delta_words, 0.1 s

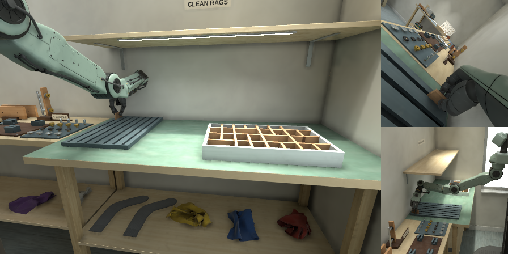R -438 243 1160, -17 97 20, -97 -19 12, 4, tips 20 43 148, 31 67 150, 9 67 149, -13 45 71. Base. Camera 295, 0 28 96, 100 2 0

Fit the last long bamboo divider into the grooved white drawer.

R up 9 close 4t501514496i499493498m499493497r500500499 B500500500
